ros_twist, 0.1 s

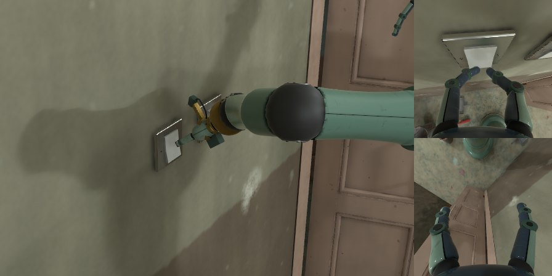R 355 50 1497, 0 0 -100, 0 100 0, 83, tips 0 -49 96, 0 49 97. L 321 535 1313, 64 45 -62, 57 -82 0, 7, tips 0 9 96, 0 -9 97. Camera -860 743 1930, 87 -19 -45, -21 -98 1

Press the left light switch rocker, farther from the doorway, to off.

right_twist: {linear: {x: 0.000, y: 0.000, z: 0.000}, angular: {x: 0.00, y: 0.00, z: 0.00}}
right_gripper: {position: 0.083}
right_thumb: {thumb_x: 0.000, thumb_y: 0.000, thumb_z: 0.000}
right_index: {index_x: 0.000, index_y: 0.000, index_z: 0.000}
left_twist: {linear: {x: 0.001, y: -0.003, z: -0.001}, angular: {x: 0.00, y: 0.00, z: 0.00}}
left_gripper: {position: 0.007}
left_thumb: {thumb_x: 0.000, thumb_y: 0.000, thumb_z: 0.000}
left_index: {index_x: 0.000, index_y: 0.000, index_z: 0.000}
